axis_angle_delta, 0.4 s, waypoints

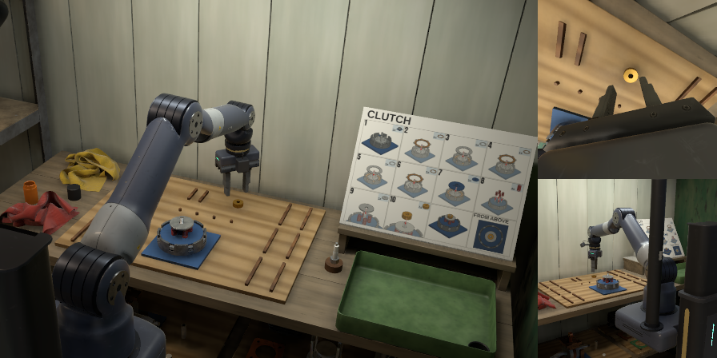R 688 -61 69, 3 0 -100, 68 -73 2, 44. Base. Camera -720 -532 938, 84 23 -49, 29 -95 6

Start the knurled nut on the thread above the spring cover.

position: 1.0 -0.2 -1.4; rotation: -0.10 0.31 0.95 2.8
base: 0.0 0.0 0.0
